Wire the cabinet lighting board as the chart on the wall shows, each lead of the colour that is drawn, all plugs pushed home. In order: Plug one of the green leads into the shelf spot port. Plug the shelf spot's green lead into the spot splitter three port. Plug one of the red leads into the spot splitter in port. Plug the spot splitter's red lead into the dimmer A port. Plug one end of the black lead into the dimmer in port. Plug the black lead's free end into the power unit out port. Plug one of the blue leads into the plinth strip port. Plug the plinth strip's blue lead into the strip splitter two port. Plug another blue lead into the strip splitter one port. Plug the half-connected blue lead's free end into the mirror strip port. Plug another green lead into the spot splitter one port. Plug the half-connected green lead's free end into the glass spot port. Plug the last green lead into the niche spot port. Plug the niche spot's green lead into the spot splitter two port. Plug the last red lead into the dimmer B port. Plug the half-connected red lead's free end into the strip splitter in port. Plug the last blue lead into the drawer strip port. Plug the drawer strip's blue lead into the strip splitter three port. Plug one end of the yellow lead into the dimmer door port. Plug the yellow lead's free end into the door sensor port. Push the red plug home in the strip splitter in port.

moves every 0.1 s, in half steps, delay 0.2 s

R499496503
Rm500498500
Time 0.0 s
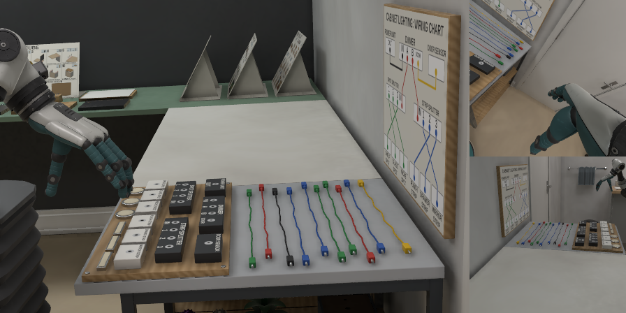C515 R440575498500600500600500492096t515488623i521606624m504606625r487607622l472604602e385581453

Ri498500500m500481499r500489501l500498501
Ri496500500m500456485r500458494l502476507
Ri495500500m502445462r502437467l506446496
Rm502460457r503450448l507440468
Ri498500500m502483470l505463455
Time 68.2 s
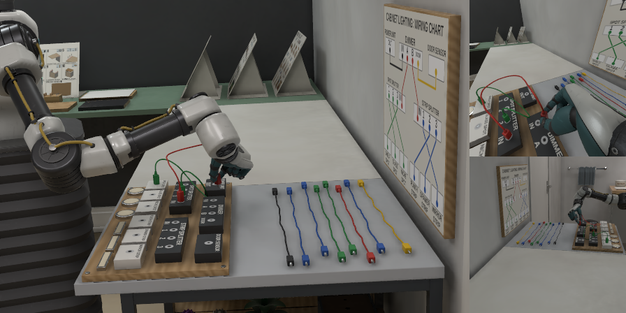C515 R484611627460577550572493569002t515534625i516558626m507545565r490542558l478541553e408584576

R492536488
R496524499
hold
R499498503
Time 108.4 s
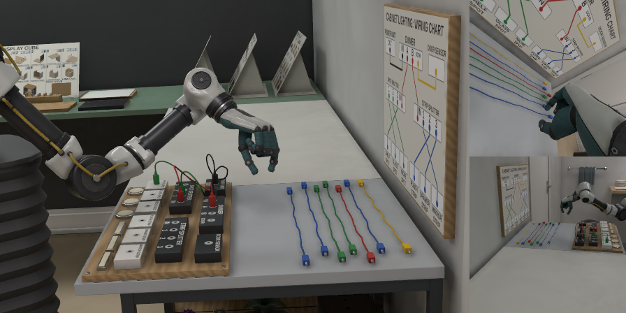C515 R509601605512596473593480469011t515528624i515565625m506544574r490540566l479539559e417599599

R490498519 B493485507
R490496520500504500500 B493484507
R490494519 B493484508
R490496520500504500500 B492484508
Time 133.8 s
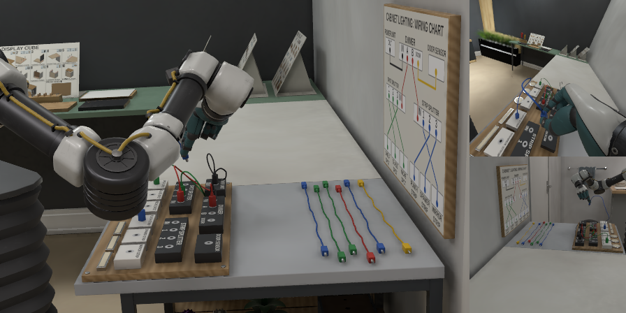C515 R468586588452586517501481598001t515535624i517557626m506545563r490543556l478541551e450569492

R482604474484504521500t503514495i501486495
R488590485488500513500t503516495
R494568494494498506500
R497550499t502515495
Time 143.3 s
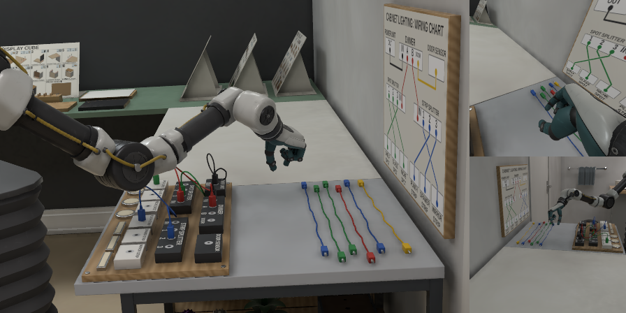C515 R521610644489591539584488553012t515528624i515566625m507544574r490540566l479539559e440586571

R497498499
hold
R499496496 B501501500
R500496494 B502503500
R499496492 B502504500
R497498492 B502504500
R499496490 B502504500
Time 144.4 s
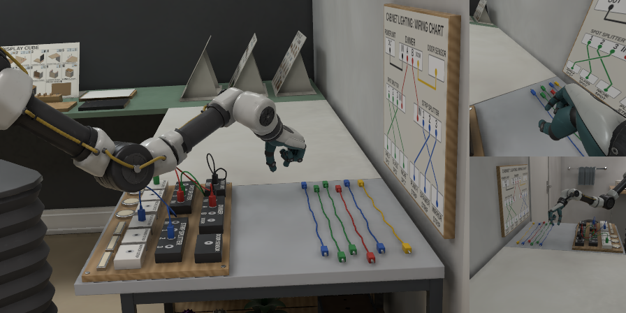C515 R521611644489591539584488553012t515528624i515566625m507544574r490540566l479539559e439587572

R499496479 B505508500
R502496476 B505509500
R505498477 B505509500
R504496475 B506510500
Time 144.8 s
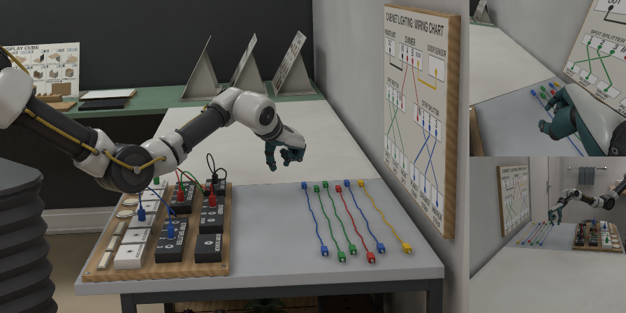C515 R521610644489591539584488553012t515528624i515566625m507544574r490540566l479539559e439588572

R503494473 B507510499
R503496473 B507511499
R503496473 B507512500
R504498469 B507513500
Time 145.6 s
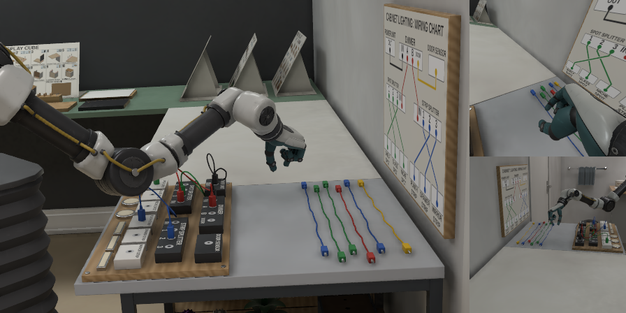C515 R521610644489591539584488553012t515528624i515566625m507544574r490540566l479539559e439590574

R505496466 B509514500
R506496464 B509514500
R506496462 B509515499
R506496462 B509515499
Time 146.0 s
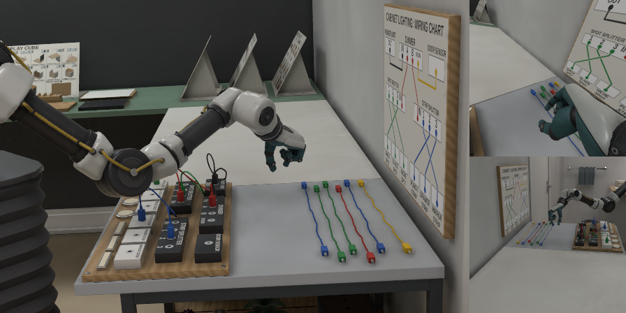C515 R521611644489591539584488553012t515528624i515566625m507544574r490540566l479539559e438591575

R506496462 B509515500
R506496462 B509515500
R506496462 B509516500
R506496462 B509516500
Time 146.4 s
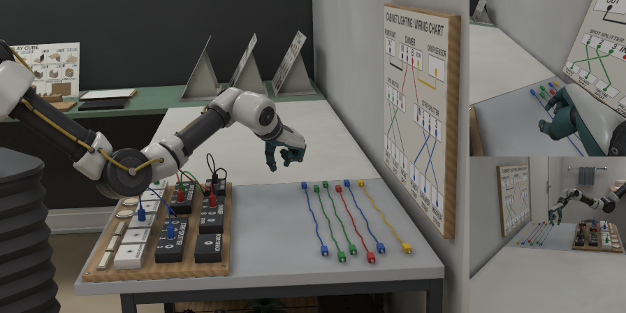C515 R521610644489591539584488553012t515528624i515566625m507544574r490540566l479539559e438591576

R506496462 B509516500
R506496462 B509515499
R507496459 B509515499
R507496461 B509515500
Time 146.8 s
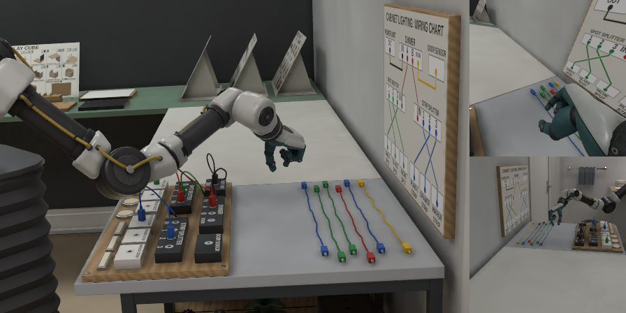C515 R521610644489591539584488553012t515528624i515566625m507544574r490540566l479539559e437591576

R507496461 B509516500
R504496464 B509516500
R504496463 B509515500
R506496462 B509515500
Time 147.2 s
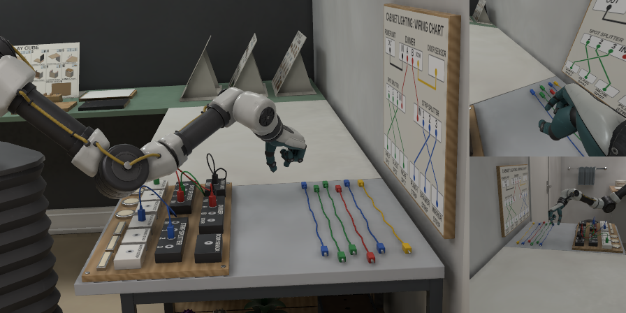C515 R521610643489591539584488553012t515528624i515566625m507544574r490540566l479539559e437590576

R507496461 B509515500
R504498464 B509514500
R505494466 B508514500
R505496466 B508514499
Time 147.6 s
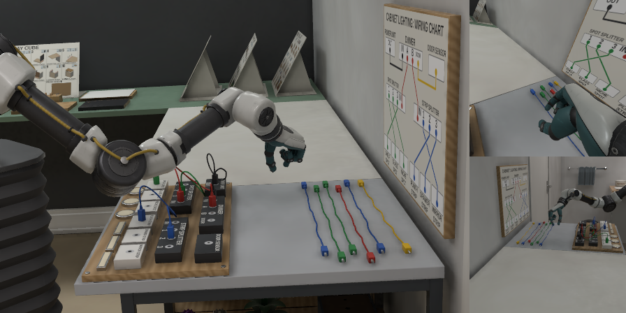C515 R521611643489591539584488553012t515528624i515566625m507544574r490540566l479539559e436589577

R503496467 B508513499
R503496467 B508513500
R506496468 B507513500
R504496471 B507512500
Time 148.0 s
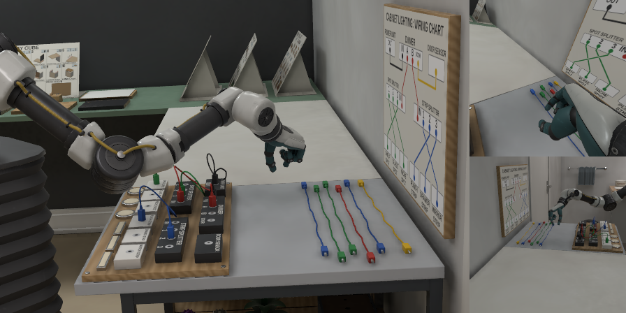C515 R521610643489592539584488553012t515528624i515566625m507544574r490540566l479539559e435587577

R503496471 B507511500
R503496473 B506511500
R504496475 B506510500
R502494476 B506509500
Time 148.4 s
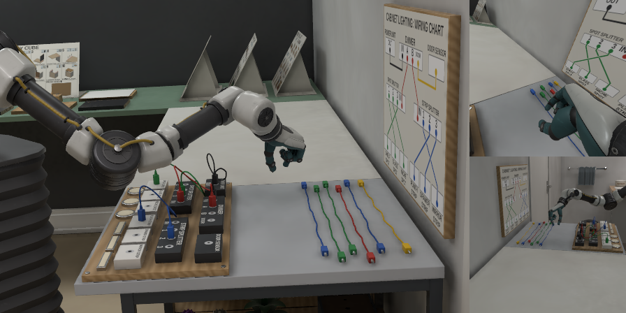C515 R521610643489591539584488553012t515528624i515566625m507544574r490540566l479539559e434584578

R501496478 B505509500
R503498478 B505509500
R500496481 B505508500
R500494483 B504507499
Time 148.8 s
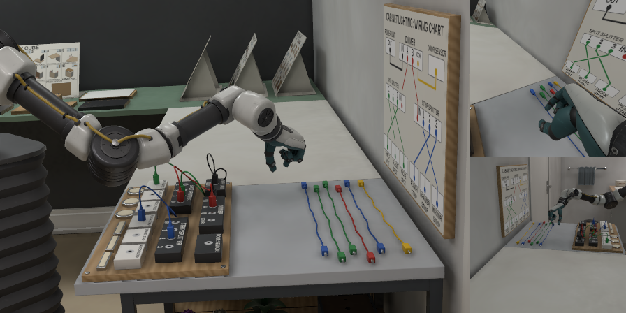C515 R521611643489591539584488553012t515528624i515566625m507544574r490540566l479539559e434582578

R501496485 B503506499
R499496485 B503505500
R500496487 B503505500
R500496489 B503505500
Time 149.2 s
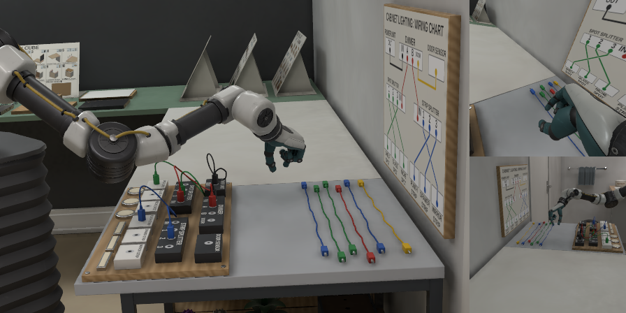C515 R521610643489591539584488553012t515528624i515566625m507544574r490540566l479539559e433581579

R499496492 B502504500
R498496494 B502502500
R498496494
B501501500
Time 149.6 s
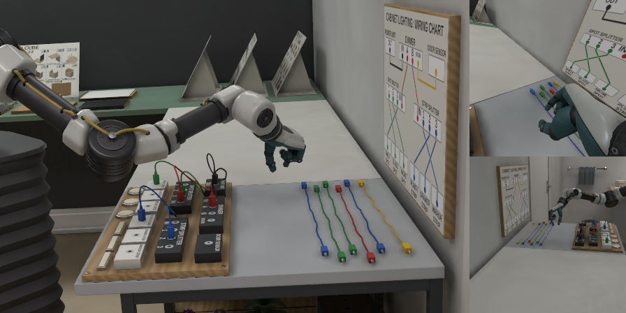C515 R521610643489591539584488553012t515528624i515566625m507544574r490540566l479539559e432580580

hold
hold
hold
hold
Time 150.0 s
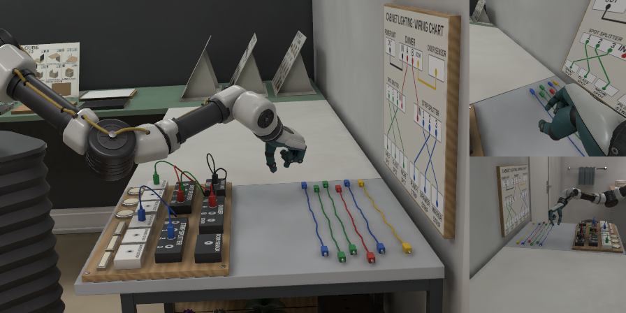C515 R521611643489591539584488553012t515528624i515566625m507544574r490540566l479539559e433580580

hold
R507496514503508501500
R517496530506520504500
R530496549510532509500
R539496561513542512500
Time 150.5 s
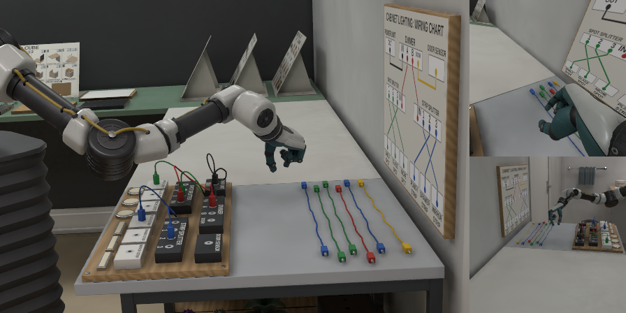C515 R522610643489591539585488552012t515528624i515566625m507544574r490540566l479539559e433580581

R543500567512548515500
R541502566510550516500
R537508563507546513500
R533516556505540509500
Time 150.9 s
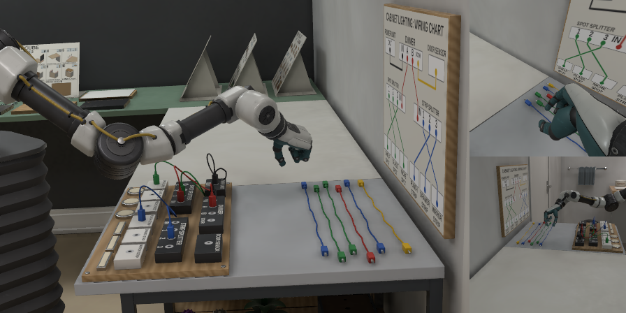C515 R529611654493587548596492528012t515528624i515566625m507544574r490540566l479539559e434584596

R526528548503532508500
R520536538501524504500
R511540524501514502500
R503538509
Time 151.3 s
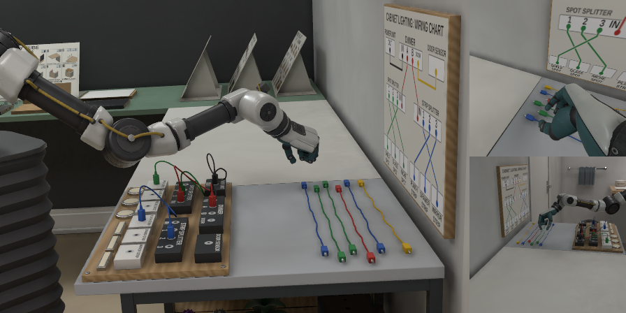C515 R536614665499585553600499502012t515528624i515566625m507544574r490540566l479539559e435584614

R499524503
R497508499
hold
hold
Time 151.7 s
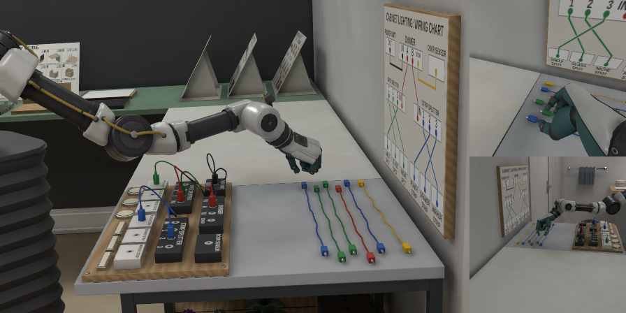C515 R538622668501585553600501496012t515528624i515566625m507544574r490540566l479539559e435583620

hold
hold
hold
R496494499
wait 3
R499510515500498500500
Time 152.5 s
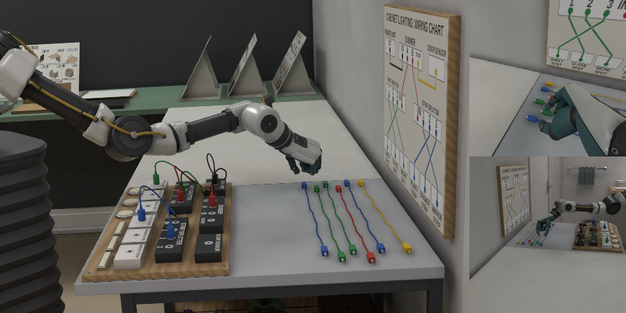C515 R538622668502585553600500496012t515528624i515566625m507544574r490540566l479539559e435584620

R499528528500496500500
R499540539500494500500
R499544532499496498500
R497538522
R495532510
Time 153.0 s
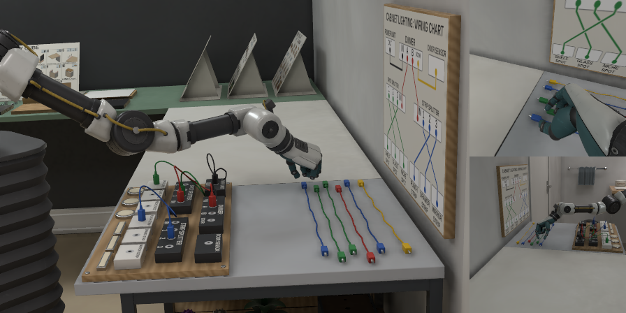C515 R538627672500585553600501498012t515528624i515566625m507544574r490540566l479539559e436581625

R497516503
Rt500503500i501495500
R494498500
Rt499503500i500495500
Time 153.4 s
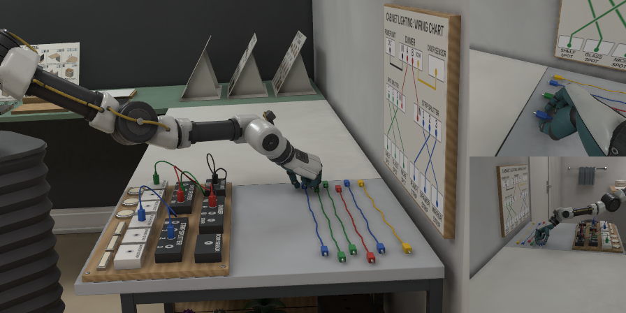C515 R539633675501585553600500499012t516528624i515565625m507544574r490540566l479539559e437577630

Rt499503500i500495500
Rt499503500i500495500
Rt499504500i501495500
Rt499504500i501494500
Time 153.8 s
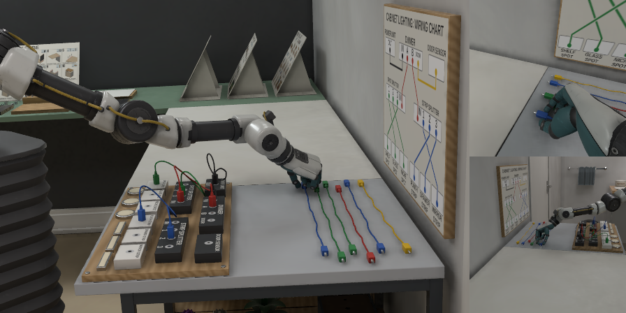C515 R539633675501585553600500499006t516530624i516560626m507544574r490540566l479539559e437577630

Rt499502500i500496499
Rt500508498i501492497m500500498r500501498l500501499
Rt500513495i502487494m500500497r500500497l501500497
R496496499t500515495i502487494m500500497r500500497l501501497
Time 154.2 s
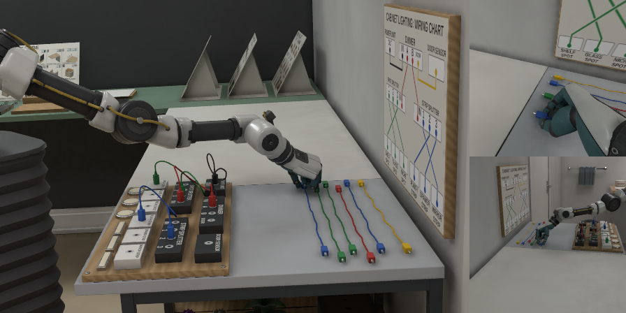C515 R539633675501585553600500499003t516532625i516556626m507544574r490540566l479539559e437577630

R496480495t500516495i502486495m500500497r500500497
R496458489500498500500t500515496m500500497r500500497l501500498
R494420483493496498500t501510497i502490497m500500497r500500497l500500498
R488390479482492498500t501508498i502490497m500500497r500500497l500500498
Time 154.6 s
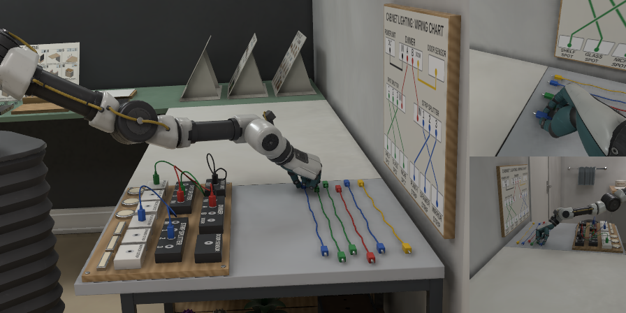C515 R539633675500585553600500499002t515533624i516556625m507544571r490540563l479540556e437577630

R482366479473488497500t501510497i502489496m500500497r500500497l500500498
R477358478467484497500t502512497i502487496m500500497l500501498
R472354476462482494500t502513496i502486495m500500497r500501498l500501498
R466358470457484492500t502515495i502485494m500500497
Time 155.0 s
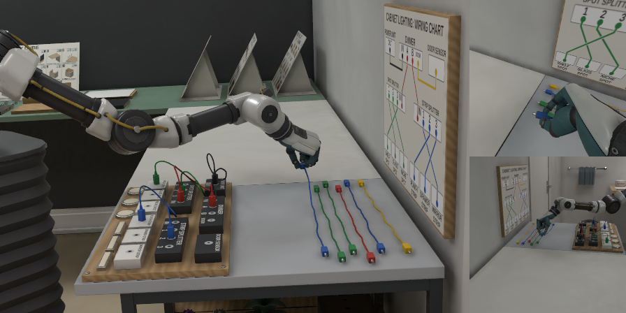C515 R537616671500589545600499504002t515533624i516556626m507544567r490540559l479540554e436581624

R447376453454486489500m500501498r500501499l500501499
R429396438452488485500r499501499
R414422420450492484500
R405442413446494481500
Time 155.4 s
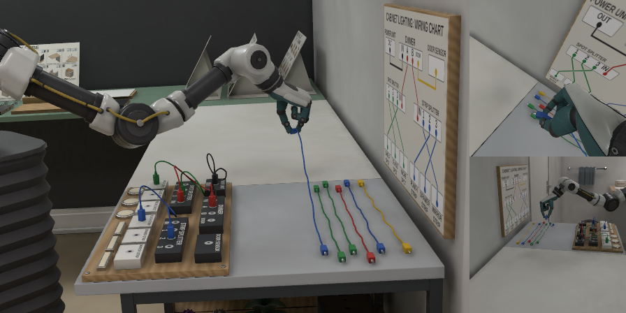C515 R531591665502598520599496514002t516533624i516556626m507545563r490541557l478541552e438578624

R401462408446496474500r500501499
R401476408449496469500
R402488410449496463500
R400494410448496461500
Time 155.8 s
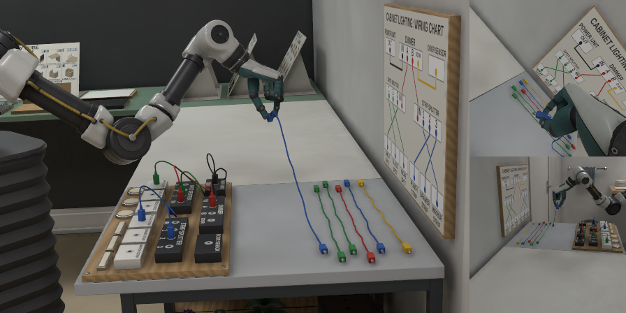C515 R515579648515598487597488521002t516533624i516556626m507545563r490542557l478542551e433586617

R398500409446500466500
R395504408444504475500
R396512405445512490500
R400520404448518504500
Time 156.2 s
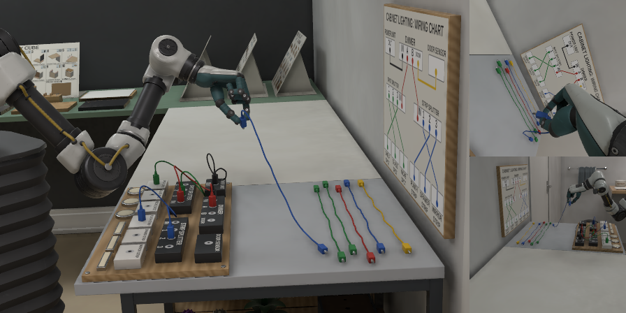C515 R498577629538582458592473529002t516533624i516556626m507545563r490542556l478542551e419599601

R402530403450522509500
R405540406455522512500
R412560414466518516500
R425580425478516521500
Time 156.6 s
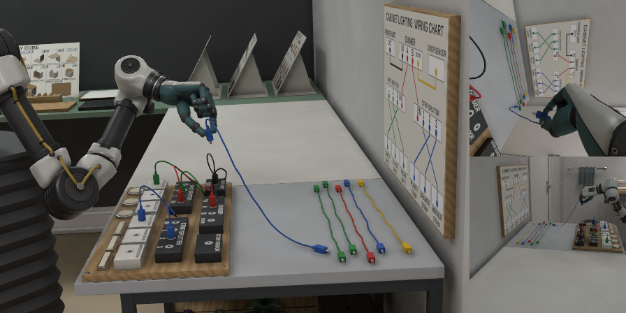C515 R479580610535562430594480529002t516533624i516556626m507545563r490542556l478542551e406605588

R443600442490512520500
R459612457498510518500
R474606475500508511500
R483594487498506505500t502512496i502487495r500501499
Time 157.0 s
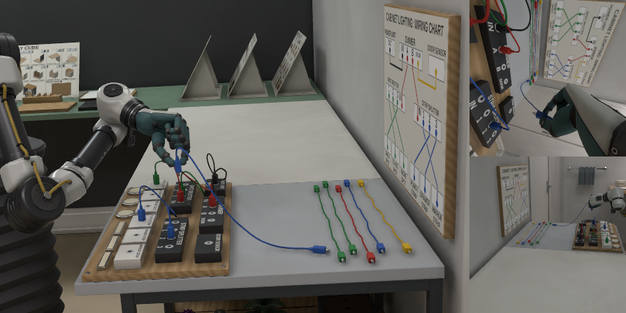C515 R464595595521553418597495522002t516533624i516556626m507545563r490542556l478542551e392603570

R492572496t502508498i501492497
R496556499t502507499i501493498m500500501r500500501
R499532503t499507498l500500501
Rt499507498i501492497m500499501
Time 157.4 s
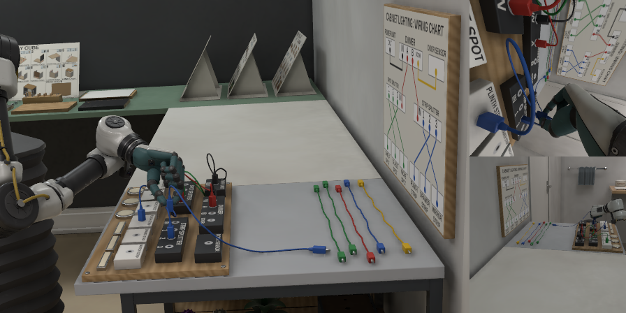C515 R460613591515553417598500518003t516533624i516556626m507545563r490543556l478542551e381605567

Rt500508498i502491497m500499501r500500501
hold
hold
hold
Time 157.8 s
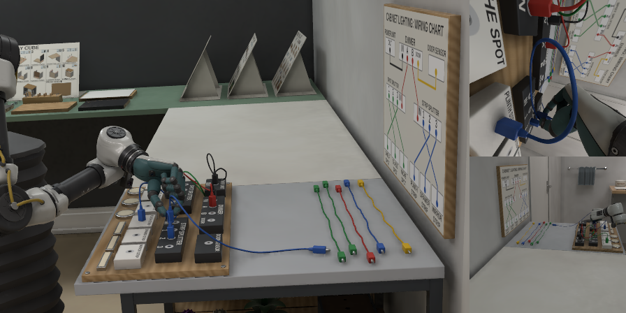C515 R460617590515553417598500518003t515532624i516556626m507544564r490543557l478542552e378605568

hold
R501498504
hold
R501498504
hold
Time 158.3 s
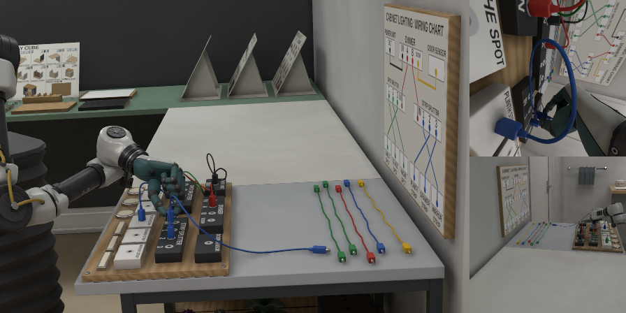C515 R460617591515553417598500518003t515533625i517556626m507544565r490543557l478542552e378605568

hold
R508490504502500493500
R514482504506500487500
R514484504504500488500
R508496504
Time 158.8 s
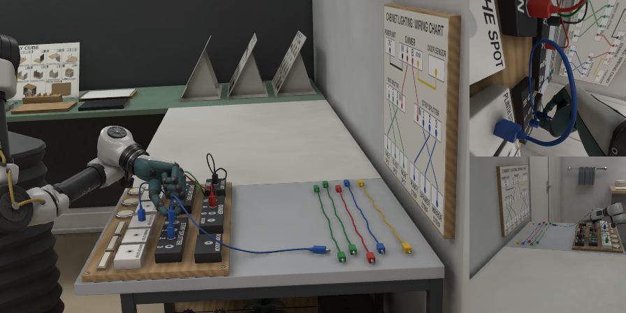C515 R460617591516553417598499518003t515532625i517556626m507544565r490543557l478542552e379605568

R503512503
R501520502
R499518503
R499510503
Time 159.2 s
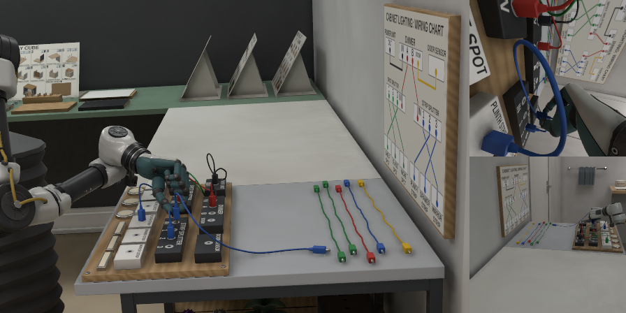C515 R463616591519554418598493518003t515532625i517556626m507544565r490543557l478542552e380605568

R494502502
R490500501
R486498503
R488498502
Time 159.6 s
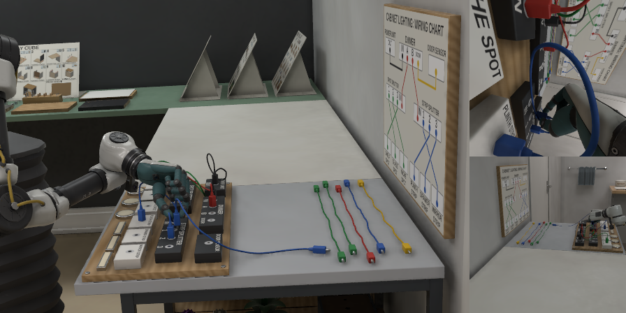C515 R462619591519554418598493518003t515532625i517556626m507544565r490543557l478542552e378605568

R494496502
R501496502
hold
hold
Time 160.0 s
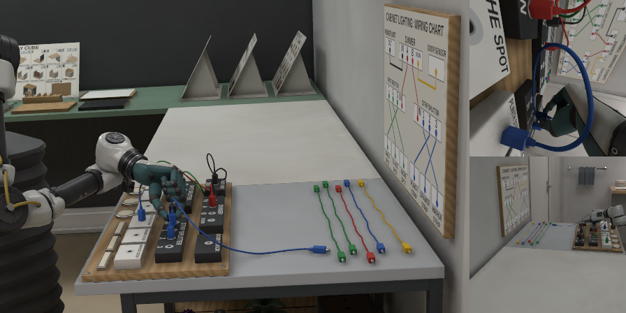C515 R460619591519554418598493518003t515533625i517556626m507544565r490543557l478542552e376606568

hold
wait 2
R497496503502500499500
R496496501503500497500
R496498501
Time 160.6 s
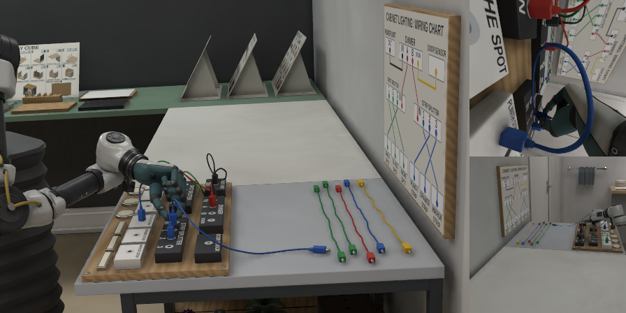C515 R461619591519554418598493518003t515533625i517556626m507544565r490543557l478542552e376606568

R498502501
R499504503
R499506503
R499506503
